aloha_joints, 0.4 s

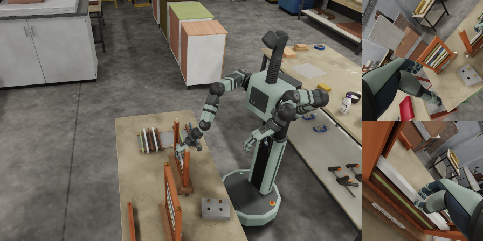R joints 103 -14 17 68 34 0 23, 629 -90 147, 1 -2 -100, 94 -34 2, 7, tips 12 29 104, 20 49 105, 5 49 105, -8 36 47. L joints 158 39 29 67 56 -48 -77, 540 383 576, -1 0 -100, -95 33 1, 81, tips 13 10 103, 18 -89 104, 3 -89 105, -11 -90 102. Torso joints 810. Base. Camera 1321 995 1422, -43 -67 -61, -85 53 2
[2.758, 0.679, 0.502, 1.167, 0.977, -0.834, -1.351, 1.00, 0.013, 0.010, 0.103, 0.018, -0.089, 0.104, 0.003, -0.089, 0.105, -0.011, -0.090, 0.102, 1.802, -0.245, 0.296, 1.188, 0.586, 0.008, 0.395, 0.09, 0.012, 0.029, 0.104, 0.020, 0.049, 0.105, 0.005, 0.049, 0.105, -0.008, 0.036, 0.047, 0.810, 0.000, 0.000, 0.000]

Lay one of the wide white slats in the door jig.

[2.757, 0.683, 0.504, 1.173, 0.975, -0.828, -1.349, 1.00, 0.013, 0.010, 0.103, 0.018, -0.089, 0.104, 0.003, -0.089, 0.105, -0.011, -0.090, 0.102, 1.756, -0.234, 0.330, 1.146, 0.629, 0.032, 0.367, 0.00, 0.014, 0.042, 0.100, 0.019, 0.044, 0.103, 0.004, 0.042, 0.101, -0.008, 0.037, 0.047, 0.812, 0.000, 0.000, 0.000]
